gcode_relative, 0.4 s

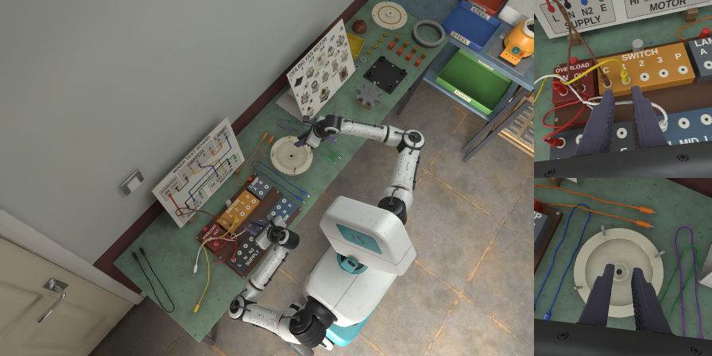R 521 -378 171, 41 11 -91, 26 -97 0, 23. L 447 36 141, 67 1 -74, -3 -100 -4, 23. Base. Camera 138 430 1825, 21 -33 -92, -77 -63 5

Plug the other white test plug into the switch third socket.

T2 G91 G1 X27.7 Y78.5 Z18.4 A15.4 B18.9 C-11.0 S23.2
